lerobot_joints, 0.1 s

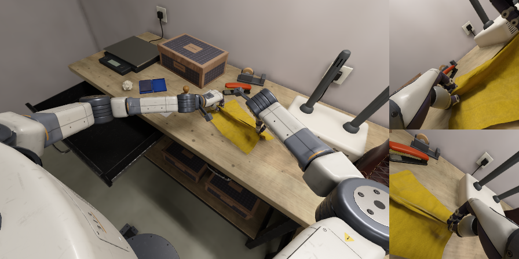R joints 89 26 -99 78 -125 70 -104, 696 -127 970, -1 -1 -100, 97 -24 -1, 0, tips 15 39 126, 25 49 125, 6 50 126, -10 43 56, -22 42 51. L joints 56 27 -66 79 8 -38 58, 746 85 922, 48 -12 -87, -84 21 -50, 0, tips 16 -38 124, 24 -51 125, 6 -50 126, -10 -40 64, -21 -39 58. Torso joints 720. Base. Camera 166 -186 1510, 52 37 -77, 61 -79 3
{"right_j1.pos": 89.5, "right_j2.pos": 25.6, "right_j3.pos": -98.6, "right_j4.pos": 78.3, "right_j5.pos": -124.6, "right_j6.pos": 69.5, "right_j7.pos": -104.0, "right_grip.pos": 0, "right_thumb_x.pos": 14.6, "right_thumb_y.pos": 38.6, "right_thumb_z.pos": 125.5, "right_index_x.pos": 24.7, "right_index_y.pos": 48.6, "right_index_z.pos": 125.1, "right_middle_x.pos": 6.2, "right_middle_y.pos": 50.3, "right_middle_z.pos": 126.0, "right_ring_x.pos": -10.1, "right_ring_y.pos": 43.2, "right_ring_z.pos": 55.9, "right_little_x.pos": -21.8, "right_little_y.pos": 41.8, "right_little_z.pos": 51.2, "left_j1.pos": 55.6, "left_j2.pos": 26.8, "left_j3.pos": -66.5, "left_j4.pos": 78.5, "left_j5.pos": 8.3, "left_j6.pos": -38.0, "left_j7.pos": 57.7, "left_grip.pos": 0, "left_thumb_x.pos": 15.8, "left_thumb_y.pos": -38.1, "left_thumb_z.pos": 124.5, "left_index_x.pos": 23.5, "left_index_y.pos": -50.7, "left_index_z.pos": 125.2, "left_middle_x.pos": 6.3, "left_middle_y.pos": -49.7, "left_middle_z.pos": 125.6, "left_ring_x.pos": -9.8, "left_ring_y.pos": -40.0, "left_ring_z.pos": 63.5, "left_little_x.pos": -21.5, "left_little_y.pos": -39.4, "left_little_z.pos": 57.5, "t1.pos": 720.2, "forward.pos": 0.0, "left.pos": 0.0, "turn_left.pos": 0.0}

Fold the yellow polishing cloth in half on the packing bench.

{"right_j1.pos": 89.4, "right_j2.pos": 25.6, "right_j3.pos": -98.6, "right_j4.pos": 78.3, "right_j5.pos": -124.6, "right_j6.pos": 69.5, "right_j7.pos": -104.1, "right_grip.pos": 0, "right_thumb_x.pos": 16.4, "right_thumb_y.pos": 54.4, "right_thumb_z.pos": 120.4, "right_index_x.pos": 21.7, "right_index_y.pos": 42.6, "right_index_z.pos": 123.1, "right_middle_x.pos": 5.6, "right_middle_y.pos": 44.1, "right_middle_z.pos": 122.8, "right_ring_x.pos": -10.3, "right_ring_y.pos": 43.5, "right_ring_z.pos": 55.7, "right_little_x.pos": -21.4, "right_little_y.pos": 41.8, "right_little_z.pos": 51.2, "left_j1.pos": 56.3, "left_j2.pos": 26.7, "left_j3.pos": -66.9, "left_j4.pos": 78.3, "left_j5.pos": 9.4, "left_j6.pos": -38.4, "left_j7.pos": 57.0, "left_grip.pos": 0, "left_thumb_x.pos": 16.8, "left_thumb_y.pos": -52.1, "left_thumb_z.pos": 119.5, "left_index_x.pos": 21.8, "left_index_y.pos": -44.1, "left_index_z.pos": 123.0, "left_middle_x.pos": 5.3, "left_middle_y.pos": -42.7, "left_middle_z.pos": 121.6, "left_ring_x.pos": -9.8, "left_ring_y.pos": -40.0, "left_ring_z.pos": 60.6, "left_little_x.pos": -20.5, "left_little_y.pos": -40.4, "left_little_z.pos": 55.5, "t1.pos": 720.2, "forward.pos": 0.0, "left.pos": 0.0, "turn_left.pos": 0.0}
